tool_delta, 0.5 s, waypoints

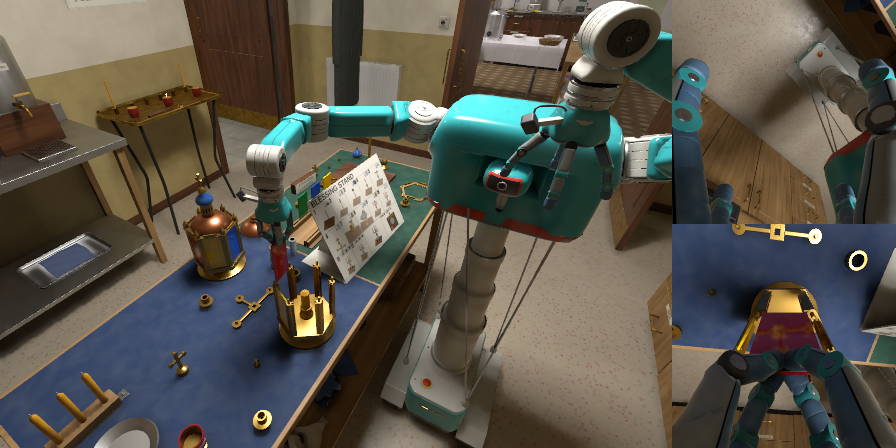R -148 544 661, 0 100 0, 94 0 34, 3, tips 0 -8 123, 8 0 123, 0 8 123, -8 0 123. L 354 286 495, 0 100 0, -87 0 50, 126, tips 0 73 123, 73 0 123, 0 -73 123, -73 0 123. Base. Camera 1645, 0 60 80, 100 1 0

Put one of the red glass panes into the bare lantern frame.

R498500563499501500497t500514491i482500489m499482488r519500488 L500500500500500500500 B500500500
